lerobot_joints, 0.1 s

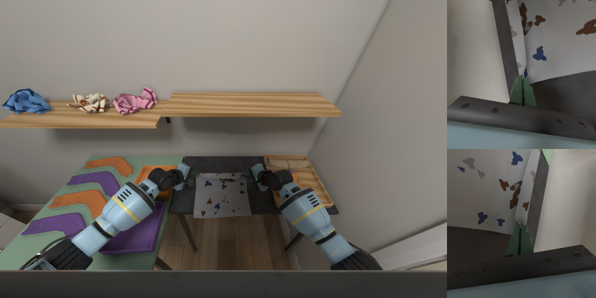R joints 33 17 -29 85 39 -49 -107, 573 -111 87, 60 48 -64, 50 39 77, 2. L joints 39 28 -42 86 41 -42 -93, 577 142 89, 62 -44 -65, -52 38 -76, 2. Torso joints 508. Base. Head 0 42. Camera 109 0 680, 74 0 -67, 0 -100 0
{"right_j1.pos": 33.1, "right_j2.pos": 16.6, "right_j3.pos": -28.6, "right_j4.pos": 84.6, "right_j5.pos": 38.6, "right_j6.pos": -49.0, "right_j7.pos": -107.0, "right_grip.pos": 2, "left_j1.pos": 39.1, "left_j2.pos": 27.7, "left_j3.pos": -42.0, "left_j4.pos": 85.8, "left_j5.pos": 40.7, "left_j6.pos": -42.2, "left_j7.pos": -92.9, "left_grip.pos": 2, "t1.pos": 508.1, "forward.pos": 0.0, "left.pos": 0.0, "turn_left.pos": 0.0, "pan.pos": 0.0, "tilt.pos": 42.0}

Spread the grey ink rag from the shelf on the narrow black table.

{"right_j1.pos": 30.8, "right_j2.pos": 17.8, "right_j3.pos": -28.4, "right_j4.pos": 89.5, "right_j5.pos": 36.9, "right_j6.pos": -50.9, "right_j7.pos": -104.6, "right_grip.pos": 3, "left_j1.pos": 36.6, "left_j2.pos": 29.2, "left_j3.pos": -41.4, "left_j4.pos": 91.0, "left_j5.pos": 38.0, "left_j6.pos": -43.8, "left_j7.pos": -89.8, "left_grip.pos": 3, "t1.pos": 508.1, "forward.pos": 0.0, "left.pos": -0.1, "turn_left.pos": 0.0, "pan.pos": 0.0, "tilt.pos": 42.0}
